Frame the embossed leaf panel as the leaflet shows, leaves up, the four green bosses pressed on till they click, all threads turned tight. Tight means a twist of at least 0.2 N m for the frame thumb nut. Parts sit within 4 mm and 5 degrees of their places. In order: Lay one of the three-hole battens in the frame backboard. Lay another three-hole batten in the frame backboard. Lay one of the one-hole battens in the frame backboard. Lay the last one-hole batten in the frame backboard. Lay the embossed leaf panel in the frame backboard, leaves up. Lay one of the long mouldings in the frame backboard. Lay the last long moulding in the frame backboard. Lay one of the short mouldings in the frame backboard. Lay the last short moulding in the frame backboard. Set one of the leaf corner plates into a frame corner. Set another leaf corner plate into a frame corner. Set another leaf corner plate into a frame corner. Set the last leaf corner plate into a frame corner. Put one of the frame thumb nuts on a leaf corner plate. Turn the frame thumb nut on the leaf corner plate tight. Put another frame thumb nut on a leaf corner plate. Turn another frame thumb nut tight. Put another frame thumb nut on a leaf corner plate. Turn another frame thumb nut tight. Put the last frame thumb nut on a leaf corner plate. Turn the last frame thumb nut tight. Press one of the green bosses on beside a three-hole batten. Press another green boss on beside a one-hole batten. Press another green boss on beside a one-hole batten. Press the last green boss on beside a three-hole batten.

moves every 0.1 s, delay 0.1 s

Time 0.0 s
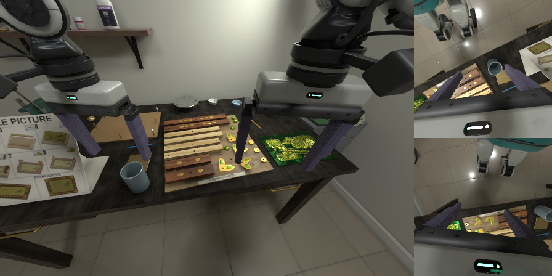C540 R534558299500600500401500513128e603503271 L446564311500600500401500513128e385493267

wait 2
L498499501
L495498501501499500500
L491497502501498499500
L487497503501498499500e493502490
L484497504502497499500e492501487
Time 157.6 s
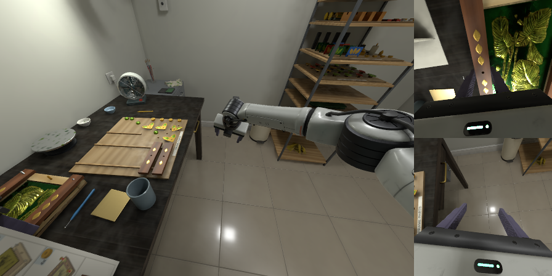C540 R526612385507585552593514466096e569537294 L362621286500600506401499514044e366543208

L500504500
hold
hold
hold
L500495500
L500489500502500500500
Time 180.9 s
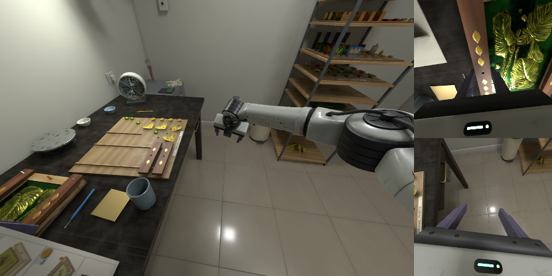C540 R526612385507585552593514466096e569537294 L362621287503597523401500514044e371547198

L500500499
L500501499
L501501500
L501503501
L500504500
L500502500
hold
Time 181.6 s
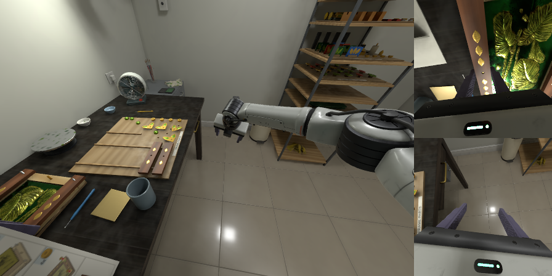C540 R526612385507585552593514466096e569537294 L362622287503597522401500514044e371547198

hold
L500495500
L500489500e502503497
L500483500501500499500
L500480501
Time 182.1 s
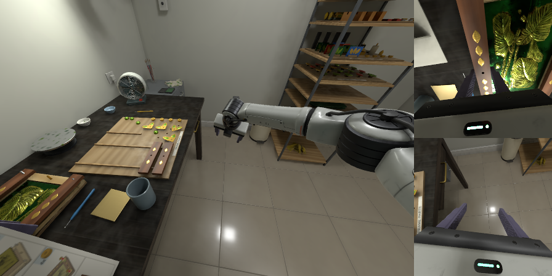C540 R526612385507585552593514466096e569537294 L362617287503597523401500514044e371547197

L500480500501500500500
L499482499
L490490493
L482499487e505504493
L477503484
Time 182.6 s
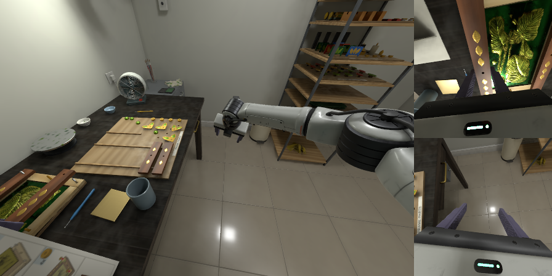C540 R526612385507585552593514466096e569537294 L359611285504597524401500515044e372546195

L476504484
L478503485
L481503487
L489501492
hold
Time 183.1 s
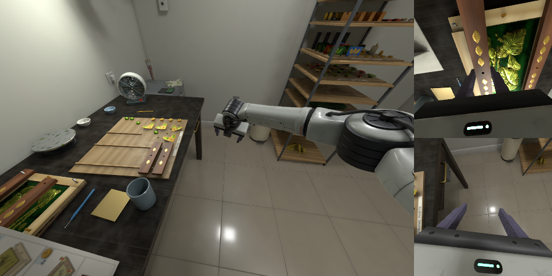C540 R526612385507585552593514466096e569537294 L347613277504597524401500515044e375547191

hold
hold
hold
L509500507
L519500513501500500500
L525500518e497503505
